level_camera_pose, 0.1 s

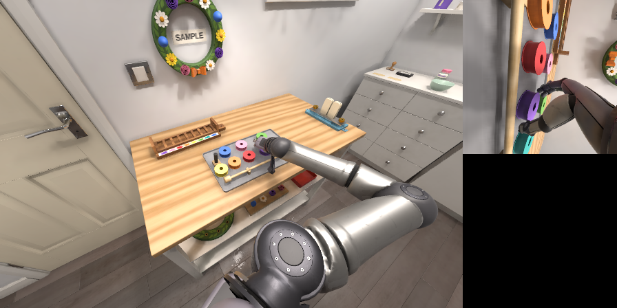R 155 488 516, 41 75 52, -78 -1 63, 67, tips 12 0 105, 20 79 106, 5 79 105, -8 34 56. Base. Head -50 45. Camera 517, 0 71 70, 100 0 0
R539622379541575552422499563067t500500500i500500500m500500500r500500500 B500500500 E500500

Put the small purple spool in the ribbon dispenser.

R538624379541575552422499563067i500500499
